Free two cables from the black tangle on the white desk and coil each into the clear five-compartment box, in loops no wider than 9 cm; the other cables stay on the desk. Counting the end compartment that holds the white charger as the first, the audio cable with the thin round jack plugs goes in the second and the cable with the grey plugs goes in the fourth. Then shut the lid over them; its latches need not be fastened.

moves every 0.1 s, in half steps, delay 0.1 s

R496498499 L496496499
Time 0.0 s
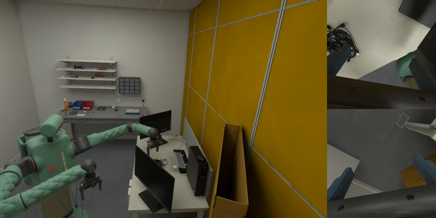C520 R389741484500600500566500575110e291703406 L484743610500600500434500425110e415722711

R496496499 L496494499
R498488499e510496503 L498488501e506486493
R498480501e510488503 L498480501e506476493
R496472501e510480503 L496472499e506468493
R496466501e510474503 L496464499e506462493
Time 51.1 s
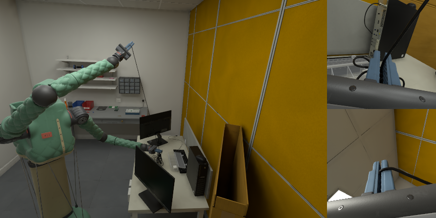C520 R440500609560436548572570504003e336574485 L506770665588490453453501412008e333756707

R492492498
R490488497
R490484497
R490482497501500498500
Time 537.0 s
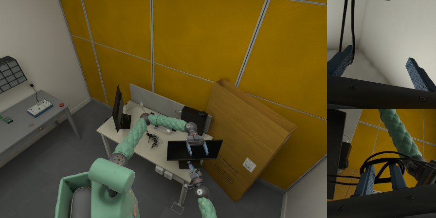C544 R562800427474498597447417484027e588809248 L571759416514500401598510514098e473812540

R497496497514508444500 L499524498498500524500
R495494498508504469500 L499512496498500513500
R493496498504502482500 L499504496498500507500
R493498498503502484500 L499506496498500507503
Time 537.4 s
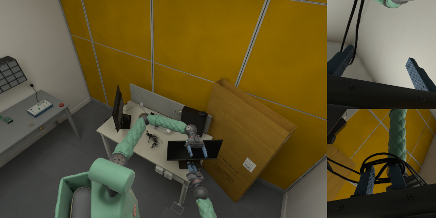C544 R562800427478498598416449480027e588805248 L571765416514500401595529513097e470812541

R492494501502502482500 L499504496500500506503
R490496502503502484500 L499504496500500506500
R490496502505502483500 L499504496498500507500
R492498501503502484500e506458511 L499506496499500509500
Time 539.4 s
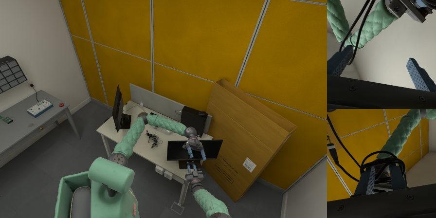C544 R562800427484498599401497484026e563700296 L572773417514500401586549512100e469811542

hold
L497498497
hold
hold
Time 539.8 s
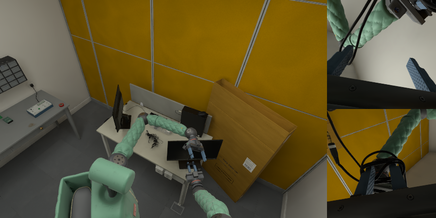C544 R563800427484498599401497484026e563700296 L573773416514500401586550512100e468811542

hold
L499496496
L499496496
hold
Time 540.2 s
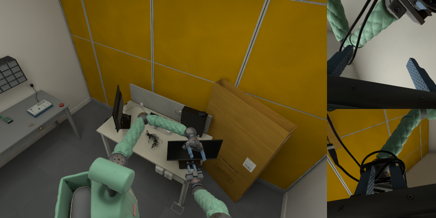C544 R562800427484498599401497484026e563700296 L572773417514500401586550512100e468811542

hold
hold
L495514498495498534505
L495528498492498567500
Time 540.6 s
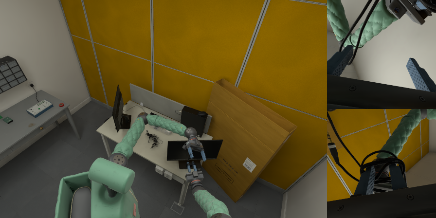C544 R563800427484498599401497484026e563700296 L572773417514500401584552512100e467811542

L492530496490500574500
L494526496490500567500
L509526497490500561500
R499498496500500500500 L523528498492500556500
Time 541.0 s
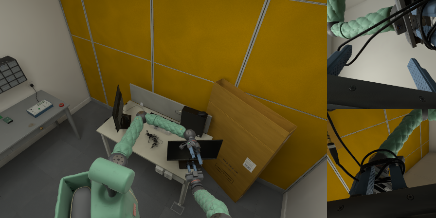C544 R563800427484498599401497484026e563700296 L572780417514500401547588507105e465807543

L528534501492500554500e521496494
L524534502492498554500e516492496
R497498497 L515536499493498558500
Re505506513 L506536498491500558500
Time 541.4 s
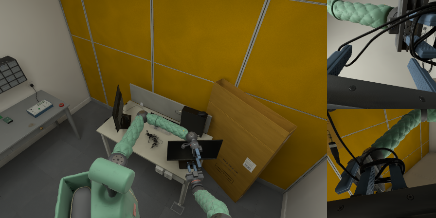C544 R563800427484498599401496484026e563700296 L577787417514500401513599501105e467806543

L499534498492500560500
L497536497491500563500
L492532496492500560500
L490532495491500558500
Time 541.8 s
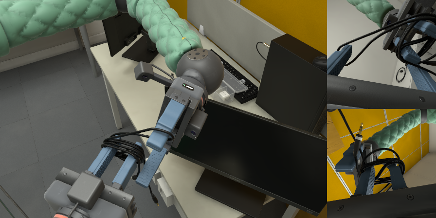C546 R482588318540498592408497540026e412487208 L490584302459500409466593515105e463592468

L486528502525500552500
L483524502525500552500
L481520505524500554500
L480518507524500554500e499486502
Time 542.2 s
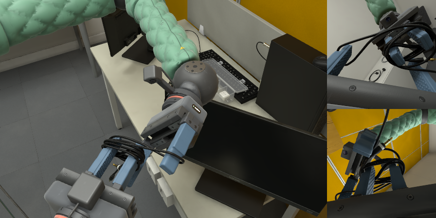C546 R482588318540498592408497540026e412487208 L488591303459500409433568530105e462589470

L478514506526500555500e498478506
L478508506526500555500
L485504503514500534500
L493500500506500512500
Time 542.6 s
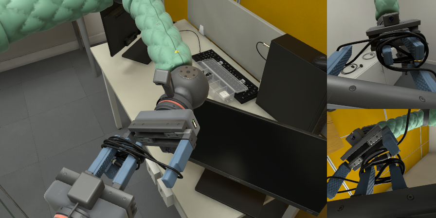C546 R482588318540498592408497540026e412487208 L484594305459500409413530539105e460586472

hold
hold
hold
L496496499
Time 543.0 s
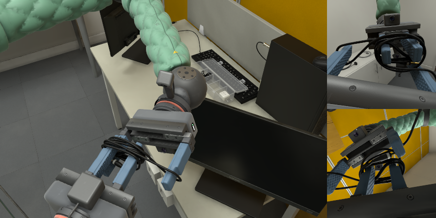C546 R482588318540498592408497540026e412487208 L484594305459500409412528539105e460585472

hold
hold
hold
hold
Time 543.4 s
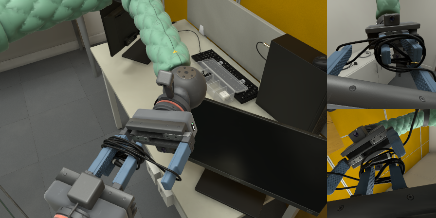C546 R482588318540498592408497540026e412487208 L483594305459500409412528539105e460585472

hold
hold
hold
hold
